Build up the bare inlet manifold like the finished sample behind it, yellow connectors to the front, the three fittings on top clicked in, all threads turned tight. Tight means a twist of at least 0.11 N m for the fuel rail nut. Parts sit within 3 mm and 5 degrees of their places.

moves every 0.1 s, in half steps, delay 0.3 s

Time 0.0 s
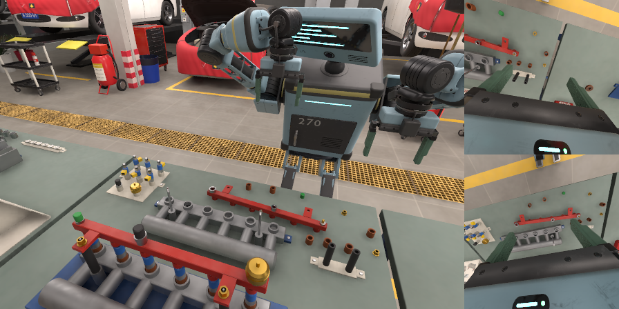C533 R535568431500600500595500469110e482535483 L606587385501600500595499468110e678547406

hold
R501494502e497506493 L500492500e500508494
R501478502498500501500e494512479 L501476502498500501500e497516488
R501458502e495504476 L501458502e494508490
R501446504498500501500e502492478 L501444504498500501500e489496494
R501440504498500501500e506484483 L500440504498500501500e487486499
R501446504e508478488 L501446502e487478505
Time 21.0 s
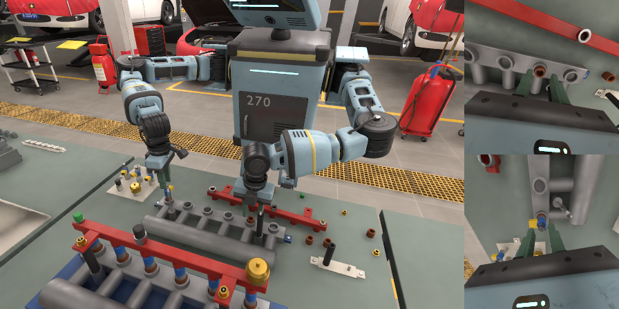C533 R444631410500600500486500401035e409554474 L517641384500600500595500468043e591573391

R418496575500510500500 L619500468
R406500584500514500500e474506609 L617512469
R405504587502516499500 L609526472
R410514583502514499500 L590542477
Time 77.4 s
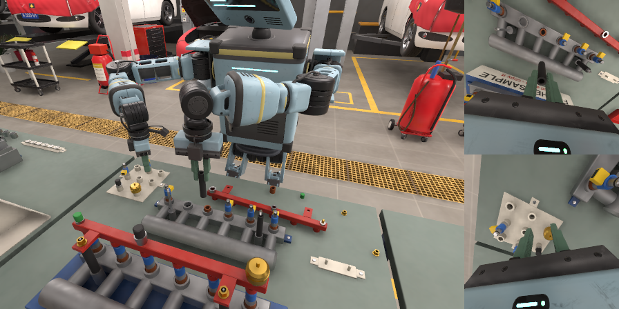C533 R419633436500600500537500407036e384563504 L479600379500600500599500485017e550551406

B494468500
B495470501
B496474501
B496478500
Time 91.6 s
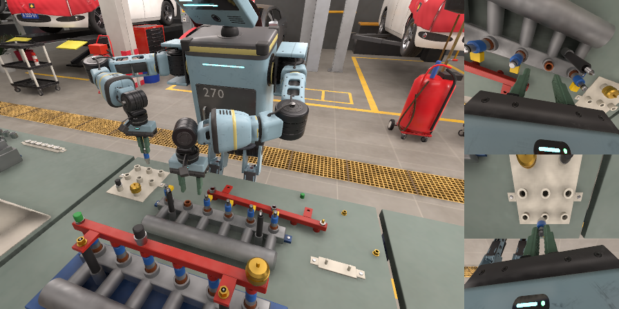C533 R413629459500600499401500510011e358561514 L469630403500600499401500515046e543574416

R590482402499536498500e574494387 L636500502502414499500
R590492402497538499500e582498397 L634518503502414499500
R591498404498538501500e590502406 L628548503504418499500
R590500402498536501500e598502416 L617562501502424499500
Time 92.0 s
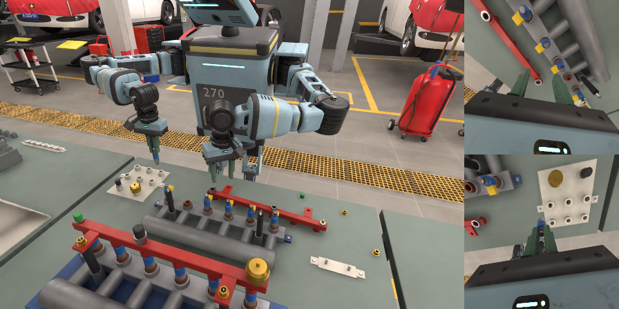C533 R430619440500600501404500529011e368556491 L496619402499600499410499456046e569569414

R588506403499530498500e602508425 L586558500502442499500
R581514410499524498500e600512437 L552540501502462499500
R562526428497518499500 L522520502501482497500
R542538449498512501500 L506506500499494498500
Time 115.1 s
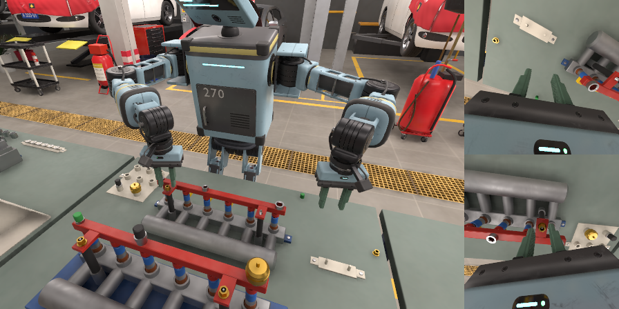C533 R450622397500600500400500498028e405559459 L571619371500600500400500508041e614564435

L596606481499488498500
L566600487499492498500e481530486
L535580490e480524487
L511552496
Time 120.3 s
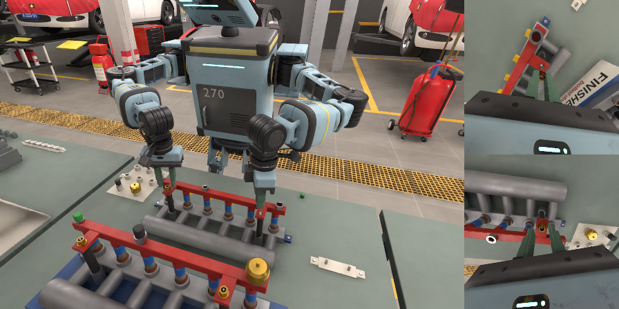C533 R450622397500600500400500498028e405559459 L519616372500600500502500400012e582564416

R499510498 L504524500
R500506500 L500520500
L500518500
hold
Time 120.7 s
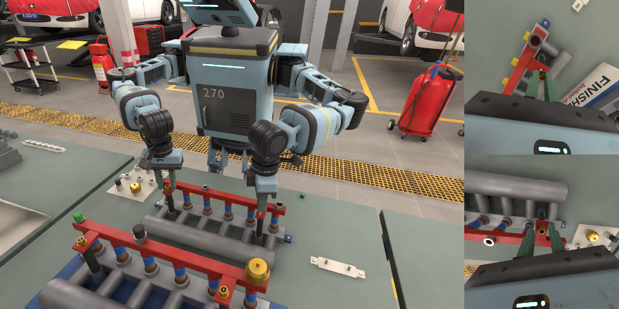C533 R450625396500600500400500498028e405560459 L521620372500600500502500400012e583566417

L500504500
hold
hold
R500500500500500500472
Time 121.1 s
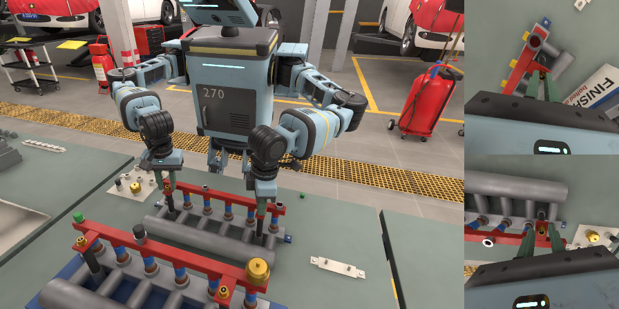C533 R450625396500600500400500498028e405561459 L521623372500600500502500400012e583567417

hold
hold
hold
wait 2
R500500500499524498500 L500502500498526501500
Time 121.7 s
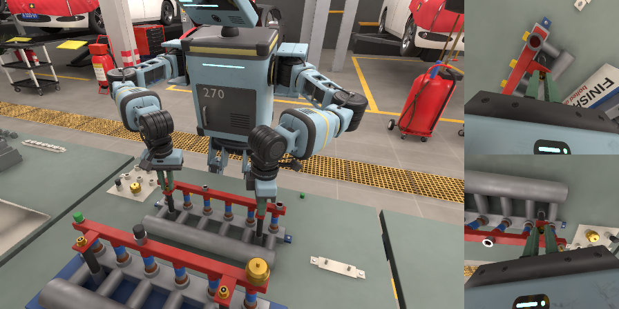C533 R450625396500600500400500498012e405561459 L521623372500600500502500400012e583567417

R500500500499570498500e501496502 L500502500498574501500
R500500500500604500500 L500502500500608500500
R500500500500616500500 L502502499498618501500
R500500500500616500500e499498498 L502502499497620499500
R500500500500616500500 L502502499497620499500
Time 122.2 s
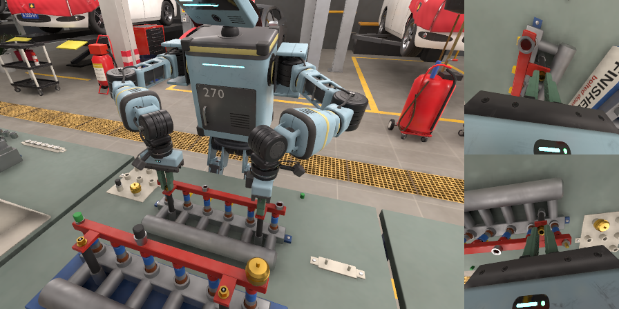C533 R450625396500600500405500531012e405561459 L521623372500600500467500406012e583567417

R500500500500616500500 L500502500498620501500
R500500500499616498500e500498500 L500500500498620501500
R500500500499616498500 L500500500498618501500
R500500500500614500500 L500500500498616501500
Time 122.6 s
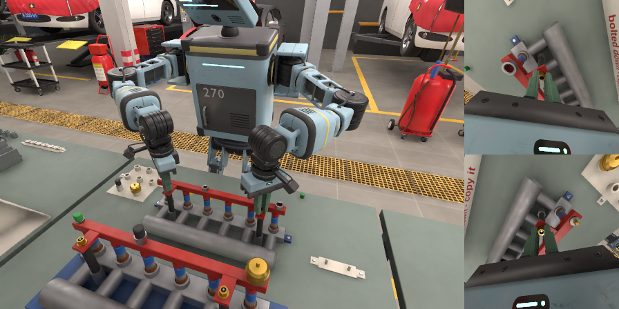C533 R450625396500600500462500592012e405561459 L521623372500600500406500466012e583567417

R502500499500612500500e502498499 L500500500497616499500
R502500499500610500500 L500500500497614499500
R500500500500610500500 L500500500500614500500
R500500500500612500500e498496501 L500500500500614500500
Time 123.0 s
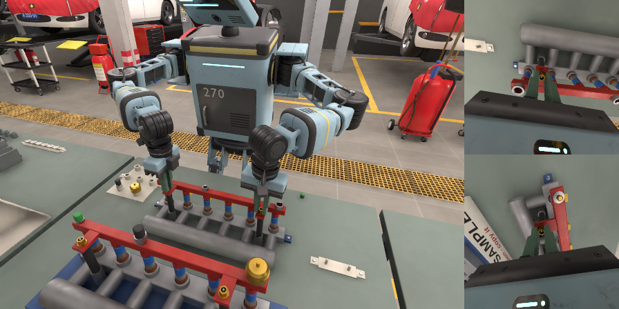C533 R450625397500600500544500590012e406561459 L521623372500600500413500550012e583566417

R500500500500612500500 L500500500500614500500e499490498
R502500499498610501500 L500500500500614500500
R500500500498610501500 L500500500497614499500
R500500500499612498500e500496500 L500500500497614499500
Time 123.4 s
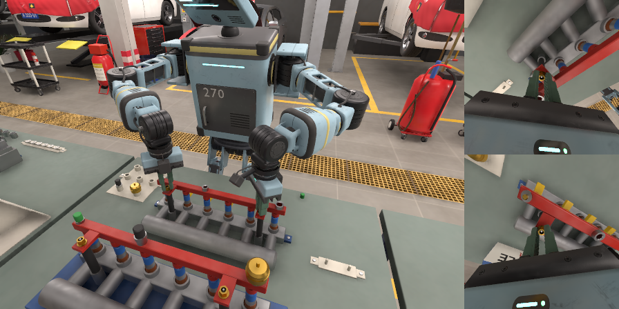C533 R450625397500600501596500528012e406560459 L521623372499600500480500598012e583566417

R500500500499612498500 L500500500500616500500
R500500500500612500500 L500500500499618498500
R500500500500614500500 L500500500497618499500
R500500500500616500500e500494500 L500500500500620500500
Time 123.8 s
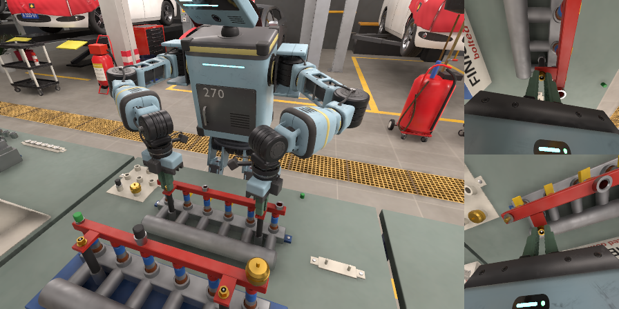C533 R450625397500600500586500449012e405560459 L521623372500600500560500580012e583565417

R500500500500618500500 L500500500500620500500
R500500500498618501500 L500500500497620499500
R500500500500610500513e500496500 L500500500499614498513
R500500500500570500500 L500500500500574500500
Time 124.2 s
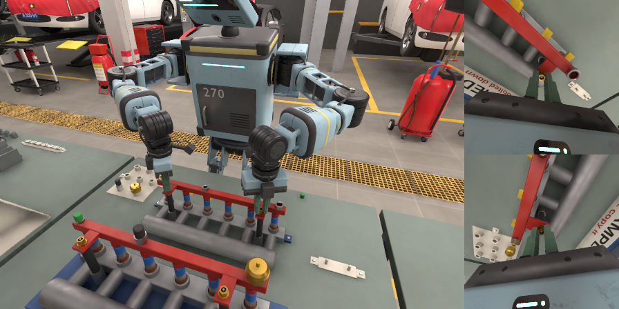C533 R450625397500600501518500402012e406559459 L521623372500600500600500504012e583564417

R502500499498528501500 L500500500500530500500
hold
R500500500500500500500
hold
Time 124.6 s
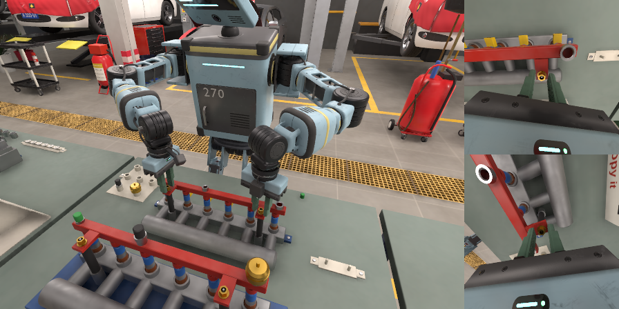C533 R450625396500600500455500410025e406559459 L521623372500600500581500442025e583564417

hold
R500500500
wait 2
R500500500500454500500 L500500500500452500500
R500500500500406500500 L500500500500406500500
R500500500500386500500e500502500 L500500500500388500500e502496499
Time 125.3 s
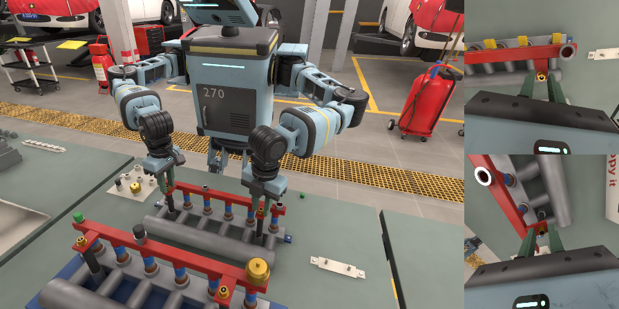C533 R450625396500600500455500411025e406559459 L521623372500600500581500441025e583564417

R500500500500386500500 L500500500501386502500
R500500500500386500500 L502498499501384502500
R498500501500384500500e500500500 L502500499500384500500
R498500501501384502500 L500500500502386499500
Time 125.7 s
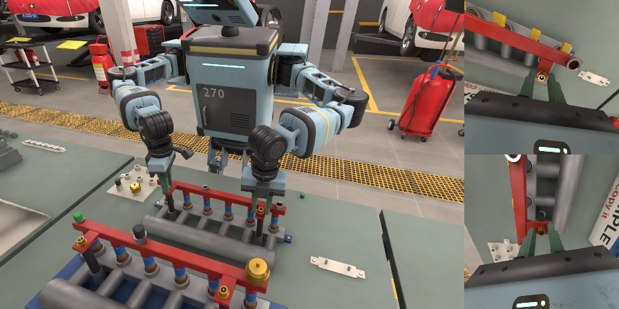C533 R450625396500600500508500400025e406559459 L521624372500600500600500491025e583564417

R500500500501386502500 L498500501501386502500
R502502499500386500500e502502499 L500502500501386502500
R502500499500386500500 L500500500500386500500
R500498500500386500500 L500500500502386499500
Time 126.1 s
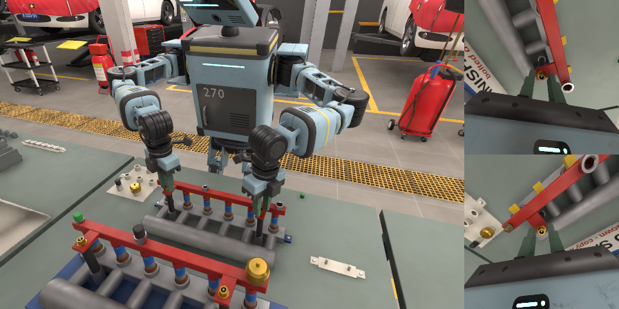C533 R450625396500600500581500441025e405559459 L521623372500600500572500570025e583565417

R498502501502384499500e499500498 L500502500502386499500
R497500499500384500500 L500500500500386500500e502498499
R500498500500386500500 L500498500500386500500
R501500502500386500500 L500496500500386500500
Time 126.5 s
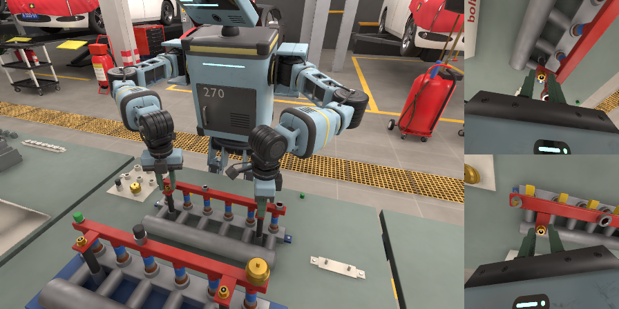C533 R450625397500600500598500521025e406560459 L521623372500600500495500600025e583566417

R500502500500386500500 L500502500500384500500
R500500500500386500500e502498499 L500502500500386500500
R500498500498386501500 L500500500501386502500
R502500499498384501500 L500500500501386502500
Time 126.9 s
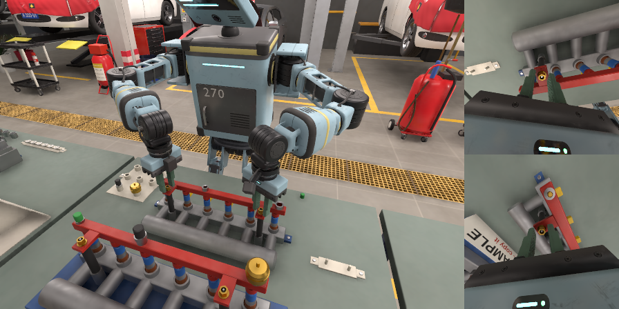C533 R450625397501600500548499588025e405561459 L521623372500600500422500563025e583566417

R500502500501384502500e501500497 L500502500502386499500
R499500498501386502500 L500500500502386499500e499498498
R499500498500386500500 L500498500500384500500
R500498500500386500500 L500498500500384500500
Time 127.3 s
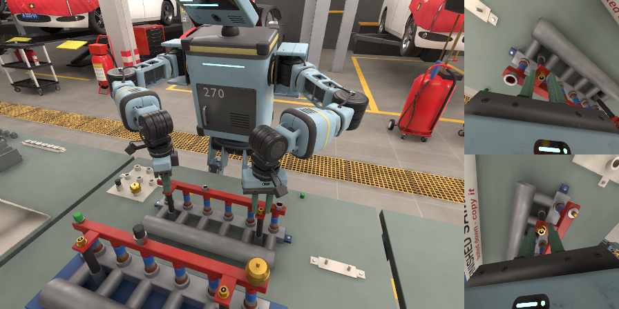C533 R450625397501600500466500594025e405561459 L521623372499600500402499483025e583567417

R501500502500386500500e500500500 L501502502502386499500
R500500500500388500475 L500502500500390500475
R500500500500416500500 L499500498500422500500
R500502500500452500500 L500500500501464502500
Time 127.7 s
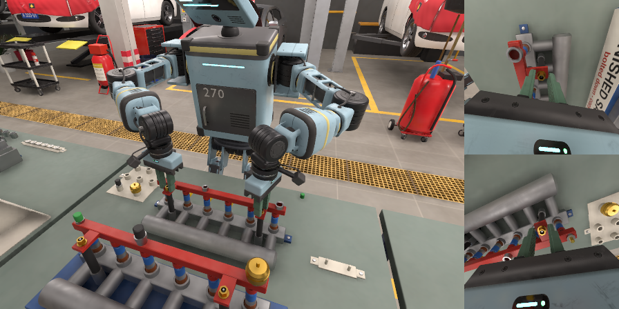C533 R450625396500600500407500536025e405561459 L521623372500600500449500414025e583567417

R500502500500478500500
hold
hold
hold
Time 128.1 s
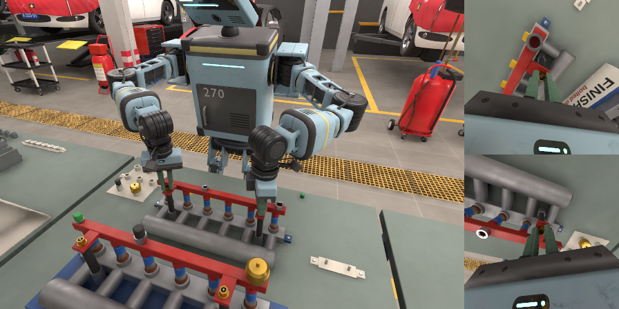C533 R450625396500600500403500476012e405561459 L521624372500600500503500400012e583568417

L500498500500500500500
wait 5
L498496501
hold
hold
R500502500500548500500e502494499 L498496501500548500500
R500502500500596500500 L498498501500594500500
R500502500500614500500 L498498501498612501500
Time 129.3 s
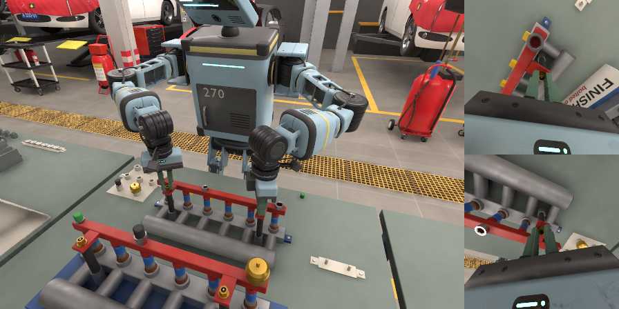C533 R450625396500600500404500472012e405561459 L521624372500600500503500400012e583568417

R500502500500614500500e500498500 L498498501498614501500
R500502500500614500500 L498498501497616499500
R500502500500614500500 L498498501497616499500
R502502499500614500500e500500500 L498498501500614500500e500488500
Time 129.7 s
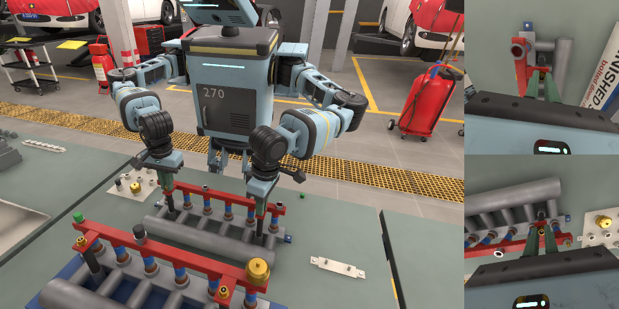C533 R450625396500600500407500537012e405561459 L521624372500600500442500419012e583568417

R502502499500614500500 L498498501500614500500
R502502499498614501500 L498498501498614501500
R502502499497614499500e500498500 L498498501500614500500
R502502499499614498500 L498498501500614500500
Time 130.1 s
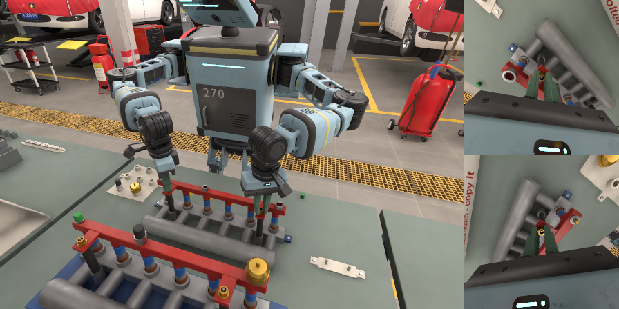C533 R450625396500600501466499594012e406561459 L521624372500600500400500490012e583566417

R502502499499616498500 L500498500498616501500
R502502499499616498500e500498500 L500498500498616501500
R502502499499614498500 L500498500500614500500
R502502499500614500500 L500498500500614500500
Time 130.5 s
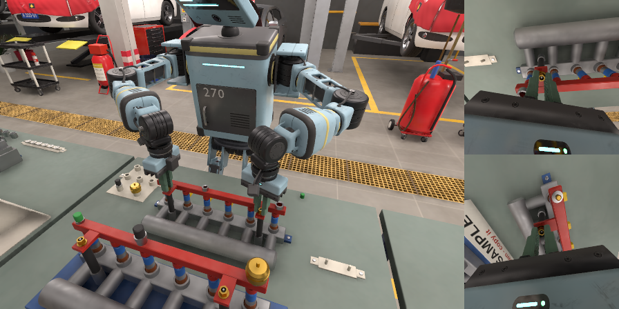C533 R450625397500600501549500587012e406560459 L521624372500600500427500568012e583566417

R502502499500614500500e500498500 L500498500498614501500
R501502497498614501500 L500498500498614501500
R501502497498614501500 L500498500498614501500
R499502498497614499500e498498501 L500498500500614500500
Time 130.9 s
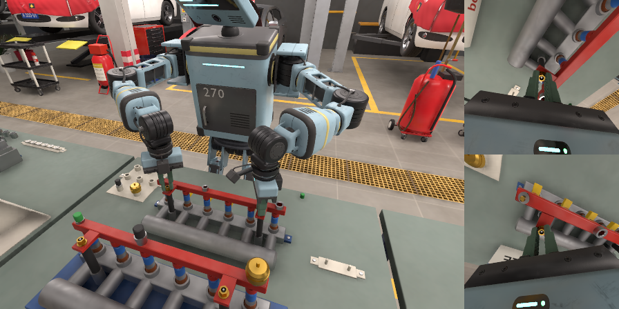C533 R450625397500600501598500521012e406560459 L521624372500600500503500600012e583565417

R499502498497616499500 L500498500499614498500
R499502498500616500500 L500498500497616499500
R499502498500614500500e500498500 L500498500498616501500
R499502498498614501500 L500498500500614500500
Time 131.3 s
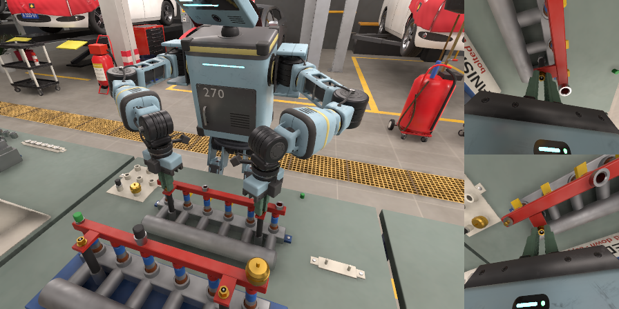C533 R450625397500600500580500440012e406560459 L521624372500600500577500564012e583565417

R500502500498614501500 L500498500500614500500e499490498
R500502500498612501513 L500498500498612501513
R500502500500578500500 L500498500498578501500
R500500500500534500500 L500498500500534500500
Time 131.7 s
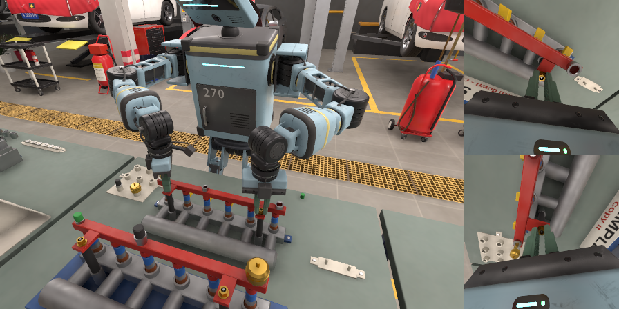C533 R450626397500600501508501400012e406559459 L521624372500600500599500484012e583565417

L500500500
R500500500500502500500
L500500500500500500500
hold
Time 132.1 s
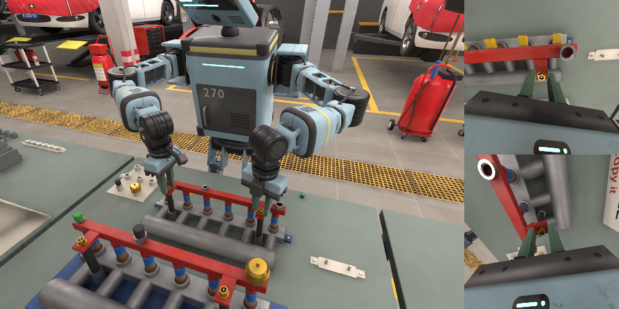C533 R450626397500600501462501407025e406560459 L521623372499600500581500441025e583564417

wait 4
L500502500
hold
L500502500
hold
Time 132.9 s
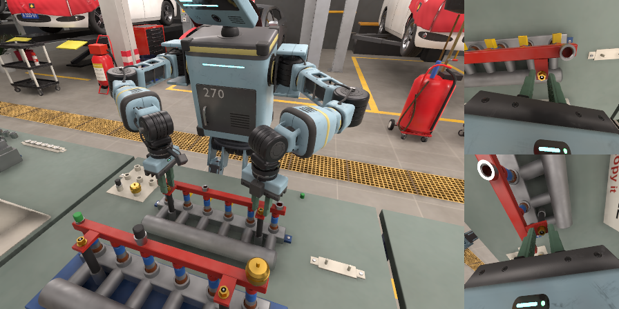C533 R450626397500600501462501407025e406560459 L521623372499600500581501441025e583564417

hold
R500500500500452500500e500494500 L500500500500454500500
R500500500500404500500 L500500500500406500500
R500498500500388500500 L500500500500386500500
R500500500500386500500e498500501 L500500500502386499500
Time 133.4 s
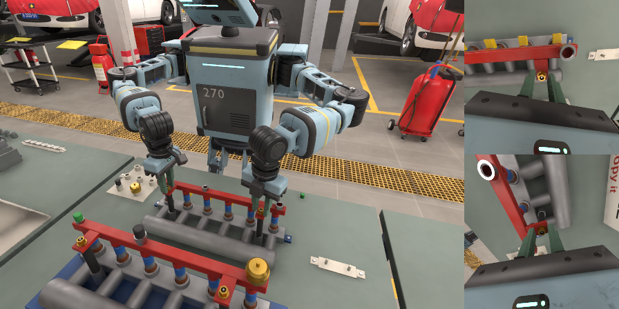C533 R450626397500600501462501407025e406560459 L521624372499600500581500441025e583564417

R499500498500386500500 L500500500502386499500
R499500498500386500500 L500500500500384500500
R500500500500384500500e501500502 L500500500501384502500
R501500502500384500500 L500500500501386502500
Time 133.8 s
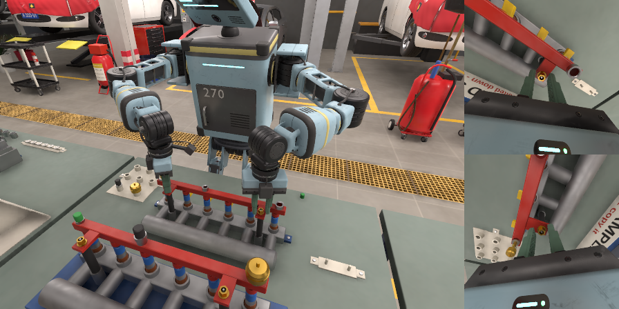C533 R450626397500600500537500407025e406560459 L521624372500600500599500513025e583565417

R500500500500386500500 L500500500500386500500
R498504501503386501500e500502500 L501502502502386499500
R500500500500386500500 L500500500500386500500e502496499
R502496499500386500500 L499498498500384500500
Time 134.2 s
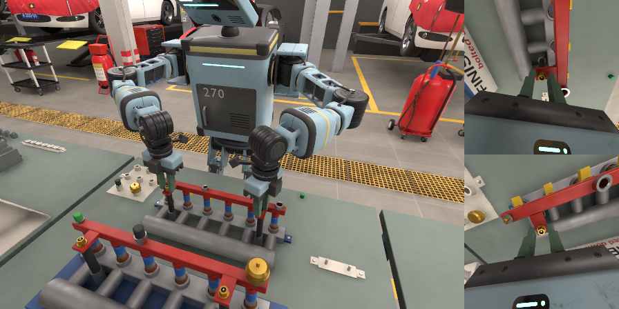C533 R450625396500600500594500467025e406560459 L521623372499600500555500583025e583565417

R500500500500386500500 L500498500500384500500
R500502500500384500500e502500499 L501502502501386502500
R500500500500384500500 L500500500501386502500
R500498500500386500500 L499498498500386500500
